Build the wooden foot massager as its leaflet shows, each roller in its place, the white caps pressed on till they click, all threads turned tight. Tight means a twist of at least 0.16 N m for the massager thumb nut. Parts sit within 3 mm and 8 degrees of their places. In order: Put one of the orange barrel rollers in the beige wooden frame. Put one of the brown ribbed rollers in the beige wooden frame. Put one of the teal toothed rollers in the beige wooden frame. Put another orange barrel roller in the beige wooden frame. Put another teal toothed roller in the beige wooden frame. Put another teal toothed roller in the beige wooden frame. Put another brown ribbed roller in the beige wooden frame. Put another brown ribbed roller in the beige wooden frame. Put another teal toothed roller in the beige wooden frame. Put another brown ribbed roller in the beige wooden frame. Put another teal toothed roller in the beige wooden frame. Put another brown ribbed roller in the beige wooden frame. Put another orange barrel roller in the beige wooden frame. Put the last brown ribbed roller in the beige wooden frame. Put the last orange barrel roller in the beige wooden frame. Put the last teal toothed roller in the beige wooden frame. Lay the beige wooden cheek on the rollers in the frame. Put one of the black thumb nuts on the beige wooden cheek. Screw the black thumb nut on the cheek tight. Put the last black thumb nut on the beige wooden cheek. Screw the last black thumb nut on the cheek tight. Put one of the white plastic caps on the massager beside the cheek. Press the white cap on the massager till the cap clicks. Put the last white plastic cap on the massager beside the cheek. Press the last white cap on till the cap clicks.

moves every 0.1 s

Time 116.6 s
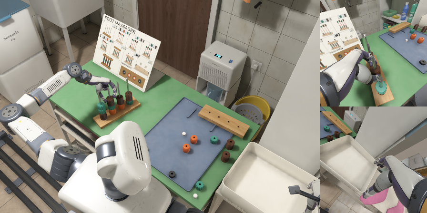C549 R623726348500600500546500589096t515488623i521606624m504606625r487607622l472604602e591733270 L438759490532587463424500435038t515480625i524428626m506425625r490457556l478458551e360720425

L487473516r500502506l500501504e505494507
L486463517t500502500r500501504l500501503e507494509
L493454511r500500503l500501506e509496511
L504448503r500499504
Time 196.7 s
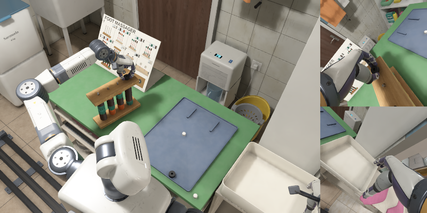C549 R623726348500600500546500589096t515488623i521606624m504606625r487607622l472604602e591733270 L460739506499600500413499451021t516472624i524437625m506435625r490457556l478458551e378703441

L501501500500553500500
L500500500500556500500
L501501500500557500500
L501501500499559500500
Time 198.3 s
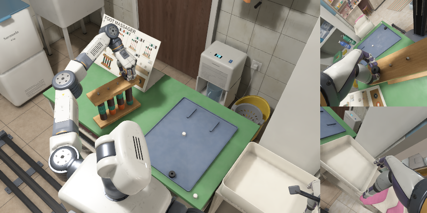C549 R623726348500600500546500589096t515488623i521606624m504606625r487607622l472604602e591733270 L461739506500600500421500562027t517476625i524435625m506434625r490457556l478458551e409703454

L500501501500454501500e446503486
L499500500500443500500
L498499499500440499500t499500500i500497501m500498501r500501502l500501501
L499499499500442499500r500500504l501502505e453497477
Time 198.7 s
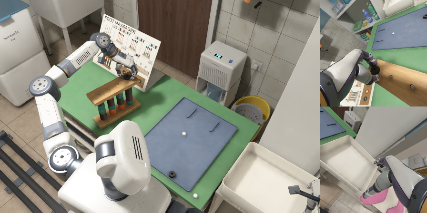C549 R623726348500600500546500589096t515488623i521606624m504606625r487607622l472604602e591733270 L460739506499600500400499492033t516478624i524431625m506430625r490457557l478458551e388704447

L500499500501445499500m500499500r500501504l501503505
L501499500501448500500r500502506l501501504
L501500500501449500500r500501504l500500503
L500499500501450499500i499499500r500500503l500500503e496490496
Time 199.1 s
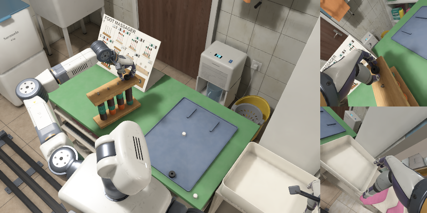C549 R623726348500600500546500589096t515488623i521606624m504606625r487607622l472604602e591733270 L460739506499600500429499430033t516478624i524430626m506429625r490459563l478460557e378702441

L500500500500449499500r500500502l500500502
L500500500500448500500r500500502
L501500501500444500500l501500501e526485513
L501500501500441501500r500501501
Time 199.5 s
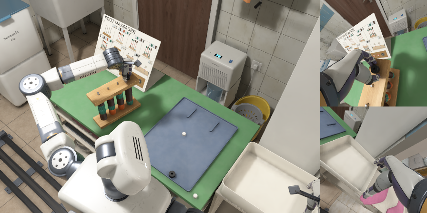C549 R623726348500600500546500589096t515488623i521606624m504606625r487607622l472604602e591733270 L460739507501600500493500400034t516478624i523429626m506429625r490459565l478460559e382698443

L500499501500440501500r500501501
L500500500500442501500e547489518
L500501500500455501500
L500501500500469501500
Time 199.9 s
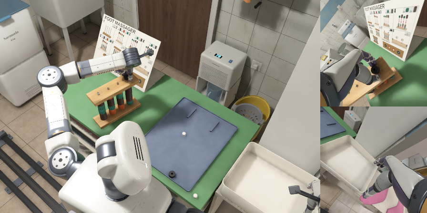C549 R623726348500600500546500589096t515488623i521606624m504606625r487607622l472604602e591733270 L460739507500600501558500418034t516478624i523429626m506429625r490460566l479460559e398693450

L499501499499484501500
hold
hold
hold
L501500500500501500500t499495500i500506500m500504500
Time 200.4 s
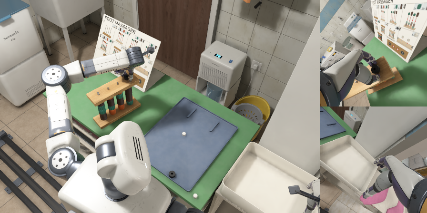C549 R623726348500600500546500589096t515488623i521606624m504606625r487607622l472604602e591733270 L460739507500600500565500424034t516478624i523429626m506429625r490460566l479460559e402693451

hold
L500500500500502500500t500495500i500506500m500504501
Lt500495500i500506500m500504501
L500500500500502500500t500500499i500501500m500505500
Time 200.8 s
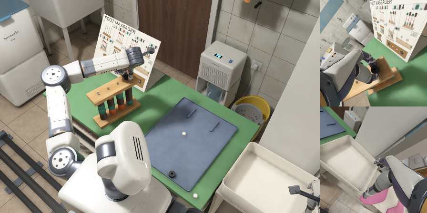C549 R623726348500600500546500589096t515488623i521606624m504606625r487607622l472604602e591733270 L460739507500600500564500423025t515473625i524434626m506434626r490460566l479460559e401693451

L500500500500503500500m500506499
L500500500500507500500t500495499i500504499m500502499
L501500500500513500500t501489498i499507498m500503498r500500497l500500498
L501500500500529500500e474501491
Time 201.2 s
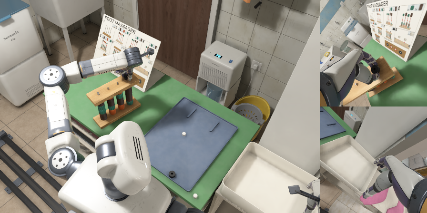C549 R623726348500600500546500589096t515488623i521606624m504606625r487607622l472604602e591733270 L460739507499600500556501417023t515473624i524435626m506435626r490460565l479460559e399694450

L501500500499546500500r500500497l501500497
L500500500499556500500r500500497
L500500500500558499500l501499498
L501500499500556499500r500500497l500500498e466510483
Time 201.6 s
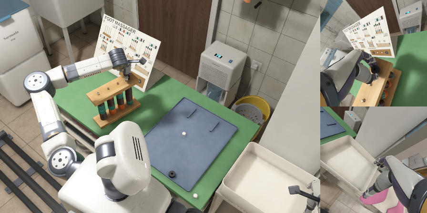C549 R623726348500600500546500589096t515488623i521606624m504606625r487607622l472604602e591733270 L460739507499600499493499400022t515473624i523435626m506435625r490460562l479460556e384697444

L501500499500555499500t501489498m500504499r500500497l500500498
L501500500500553500500t501488497i499507498l500500498
L500500500500551499500i499508498m500505498r500499497l500499498
L500500500500551499500l500499498
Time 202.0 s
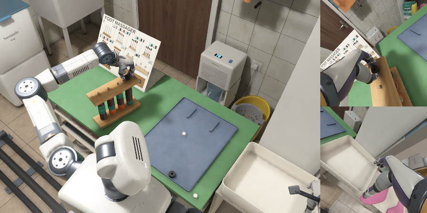C549 R623726348500600500546500589096t515488623i521606624m504606625r487607622l472604602e591733270 L460739506499600499429499430022t515472624i523435626m506436625r490460559l479460553e378701441

L501500500500551499500l500499498
L501500500501552500500r500499499
L501500499500555500500
L501500499500558500500
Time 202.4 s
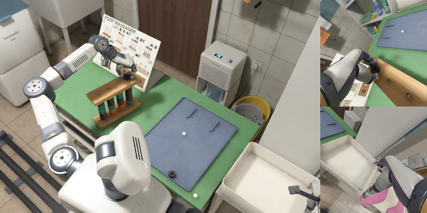C549 R623726348500600500546500589096t515488623i521606624m504606625r487607622l472604602e591733270 L460739507499600500400499492022t515473624i523436626m506436625r490459557l478459551e385704446

L501500499499559500500t501487497r499499499
L501500499500555500500e560495519
L501500499500542500500
L501499499500527501500
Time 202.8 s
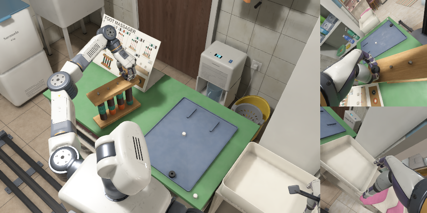C549 R623726348500600500546500589096t515488623i521606624m504606625r487607622l472604602e592733270 L460739507501600500419501559022t516473624i523436626m506436625r490458556l478459551e406704454

L501500499500513501500t500487497m500503499r500499500l500499500
L500500499
L500500499500501501500
hold
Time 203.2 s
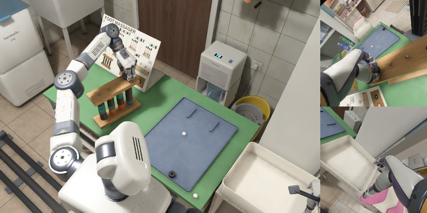C549 R623726348500600500546500589096t515488623i521606624m504606625r487607622l472604602e592733270 L460739506501600500426501568022t516473624i523436626m506436625r490457556l478458551e411703455

Lt500488497i500506498
Lt500495499i500503499m500501500
L500500500500501501500t500501500i500499500m500499500
L500500500500499501500t500503500i499497500m500497500
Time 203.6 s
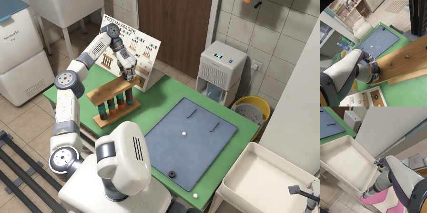C549 R623726348500600500546500589096t515488623i521606624m504606625r487607622l472604602e592733270 L460739506501600500427501568024t516474625i524436626m506436625r490457556l478458551e411703455

L500500500500494501500t500504500i499495500m500495500
L500500500500478501500t500504500i500493500m500494500r500501502l500501501
L499500500500458501500i500495500r500500504l501503503e448503488
L498500500500445500500t499500500r500501504l501503504
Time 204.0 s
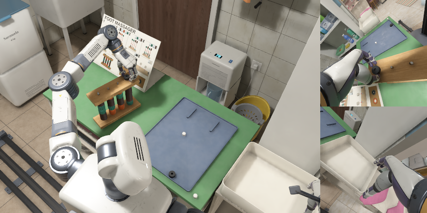C549 R623726348500600500546500589096t515488623i521606624m504606625r487607622l472604602e591733270 L461739507499600500411499546034t515479625i523429626m506430625r490458558l478459552e402704453

L498500499501440499500t500499500r501503504l501501504
L500500499501442499500i500501500r500502504l500500503e449497476
L501499499501445499500t500499500r500502504
L501499500500447499500r500500502l500500502
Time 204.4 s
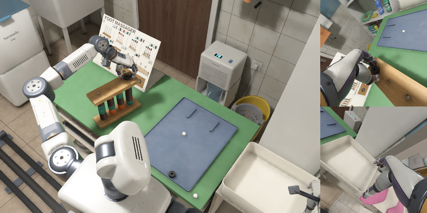C549 R623726348500600500546500589096t515488623i521606624m504606625r487607622l472604602e591733270 L460739506499600500404499471034t515478625i523429626m506429625r490460563l478460557e382703444

L500500500500448499500r500500502
L500500500501450500500l501500502
L500500500501450500500r500500502e503487500
L501500500500448500500
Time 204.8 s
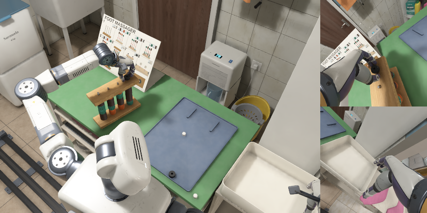C549 R623726348500600500546500589096t515488623i521606624m504606625r487607622l472604602e591733270 L460739506499600500445499417033t515477625i523429626m506429625r490460565l479461559e378700441

L501500501500446500500l500500501
L501500501500442500500
L500500501500440500500e541485518
L500500500500440501500
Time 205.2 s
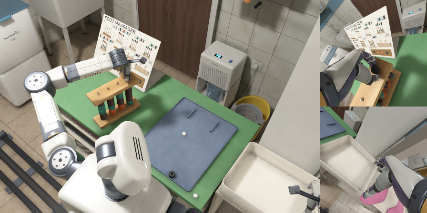C549 R623726348500600500546500589096t515488623i521606624m504606625r487607622l472604602e591733270 L460739507501600500517500401033t515477625i523429626m506429625r490460566l478461559e388695446

L500500500500450502500
L501500499500464501500
L500501499499481501500
hold
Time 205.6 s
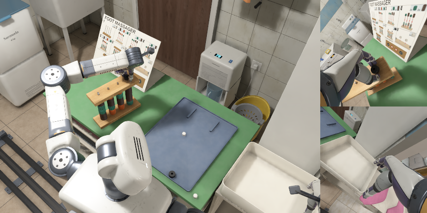C549 R623726348500600500546500589096t515488623i521606624m504606625r487607622l472604602e591733270 L461739507500600501564500423033t515477625i523429626m506429625r490460566l478461560e401693451

L499500500
L500500500500500500500
hold
hold
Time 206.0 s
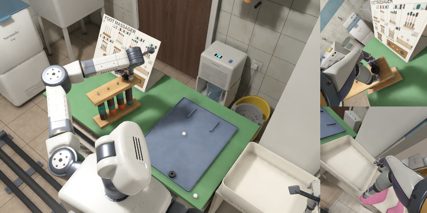C549 R623726348500600500546500589096t515488623i521606624m504606625r487607622l472604602e591733270 L460739507500600500565500424033t515477625i523429626m506429625r490460566l478461560e402693451

Lt500494500i500506500m501504500
L500500500500501500500
Lt500494500i500506500m500504501
L501500500500502500500t500495500i500501500m499500500
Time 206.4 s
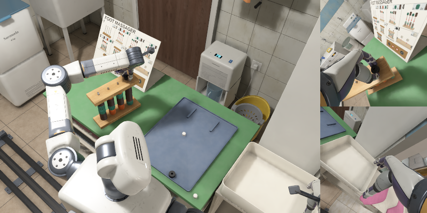C549 R623726348500600500546500589096t515488623i521606624m504606625r487607622l472604602e591733270 L460739507500600500564500423025t515473625i523433626m507432625r490460566l478461560e401693451

Lt500496499i500503499m500501499
L501500500500503500500t500492497i500505498m500503498r500499498l501500498
L500500500500506500500t501489497i499508498m500506498r500500497
L500500500500513500500m500506498l501500497
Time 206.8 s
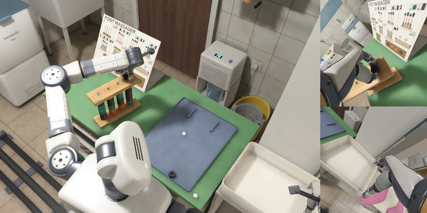C549 R623726348500600500546500589096t515488623i521606624m504606625r487607622l472604602e591733270 L461739507500600500561500420022t515471624i524435625m506432625r490460565l479460558e400694451

L500500500500529500500r500500497e475502492
L500500500499546500500r500500497l500500498
L500500500499556500500r500500497l500500498
L499500500500559499500e459512482
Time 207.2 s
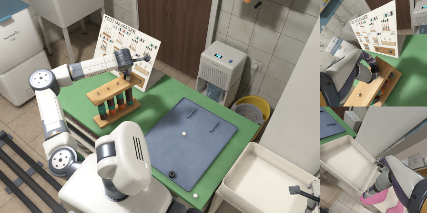C549 R623726348500600500546500589096t515488623i521606624m504606625r487607622l472604602e591733270 L461739506499600499513499401021t516471624i523436625m506433625r490460561l479460555e388696446

L500500500500557499500i500504499r500500497l500499498
L500500500500555499500
L500500501500553499500t499489497r500499497l500499498
L500500501500552499500
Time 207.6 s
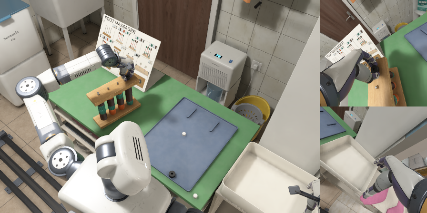C549 R623726348500600500546500589096t515488623i521606624m504606625r487607622l472604602e591733270 L461739506499600499442499419021t517471625i524436625m506434624r490460558l479459553e378700441

L500500501500551499500t498489497m500504499l500499498
L500500501500550499500r499499499
L501500502500552499500
L501500501499555499500
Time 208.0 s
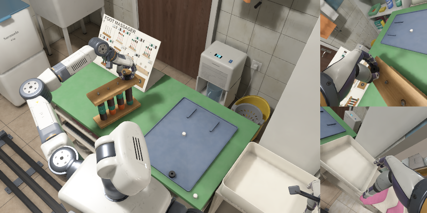C549 R623726348500600500546500589096t515488623i521606624m504606625r487607622l472604602e591733270 L460739506499600501404499474021t517471625i524436625m506434625r490459557l478458551e382704444

L501500501499558500500r500498499
L501501500499559500500
L502500500499555500500e562494520
L502500500499542500500
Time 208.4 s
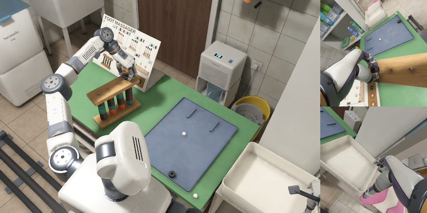C549 R623726348500600500546500589096t515488623i521606624m504606625r487607622l472604602e591733270 L460739506500600501412500548021t517471624i524436625m506434625r490457556l478458551e401705452

L502499499499527500500
L502500499499513501500
L502500499499505501500t497490497i499504499
hold
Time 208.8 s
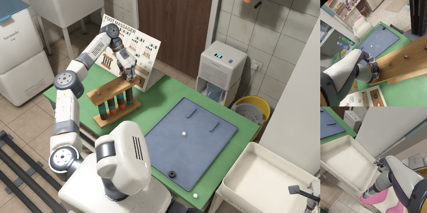C549 R623726348500600500546500589096t515488623i521606624m504606625r487607622l472604602e591733270 L460739507500600500426500567021t517471624i524436625m506434625r490457556l478458551e411703455

hold
L502500499499501500500t497490497i499503499m500503499
Lt499496499i500501500m500501500
L502500499500498500500t500501500i500499500m500499500
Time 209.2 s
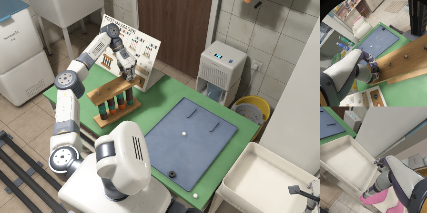C549 R623726348500600500546500589096t515488623i521606624m504606625r487607622l472604602e591733270 L460739506500600500427500568022t516472624i524436625m506434625r490457556l478458551e411704455

L502500499500491501500t500502500i500497500m500497500
L501500500500472501500t500504500i500495500m500495500
L501500500499453501500i500495500m500496500e446503486
L499500500500442500500t500502500m500499500
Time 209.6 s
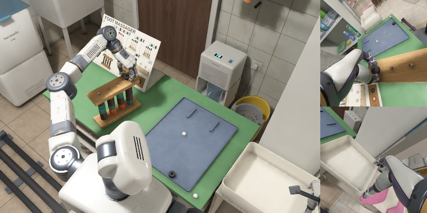C549 R623726348500600500546500589096t515488623i521606624m504606625r487607622l472604602e591733270 L461739507499600500409499540030t517476625i524432625m506430625r490457556l478458551e400705452

L499499499500441499500t500502500i500497500r500501501l500501501
L500500499501443499500t499501500r500502502l500501502e453497477
L501500499500445499500m500499500r500503503l500501503
L501500499500447499500r500501506
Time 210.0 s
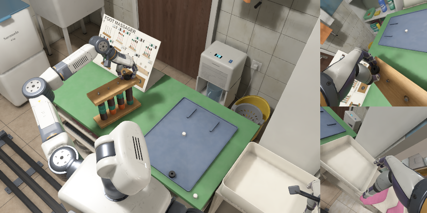C549 R623726348500600500546500589096t515488623i521606624m504606625r487607622l472604602e591733270 L460739507498600500406498466033t516477625i524429625m506430625r490459558l478459553e381703444

L501500500501449499500t499500500l501503503e486490490
L501500500501450499500r500500503l501502503
L500500500501449500500r500500502l501501503
L501500500500448500500r500500502
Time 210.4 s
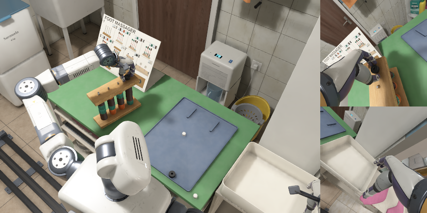C549 R623726348500600500546500589096t515488623i521606624m504606625r487607622l472604602e591733270 L460739506500600500449500414034t515478625i524429625m506429625r490460563l479462557e378700441

L501500501500445500500r500500502l500500502e526486513
L501500501500441500500r500500502
L500500501500440501500l500500502
L500500500500442501500r500500501
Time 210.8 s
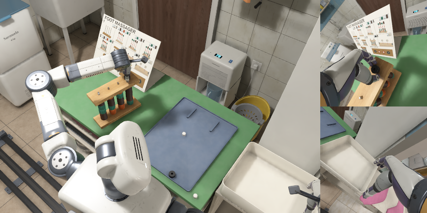C549 R623726348500600500546500589096t515488623i521606624m504606625r487607622l472604602e591733270 L461739507501600500522500403034t515478625i524429625m506429625r490460565l478462559e390695447

L500501500500454501500e541492514
L500500500499469501500
L499500499499484501500
hold
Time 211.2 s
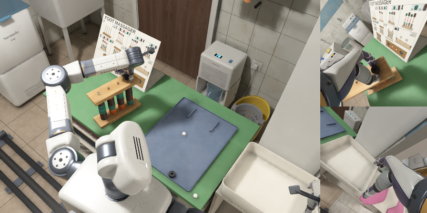C549 R623726348500600500546500589096t515488623i521606624m504606625r487607622l472604602e591733270 L461739507500600500564500423034t515478625i524429625m506429625r490460566l479461560e401693451

hold
hold
hold
L501500501t500494500i500505500m500504500
L501500502500501500500
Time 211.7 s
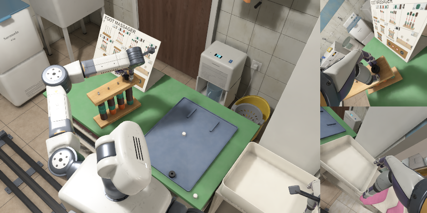C549 R623726348500600500546500589096t515488623i521606624m504606625r487607622l472604602e591733270 L461739507500600500565500424032t515477625i524430625m506430625r490460566l479461560e402693451

Li500505500m500504500
L500501501500502500500t500495500i500505500m500504500
L499500500t500500499i500505500m500504500
L499500500500503500500i500503500m500499500
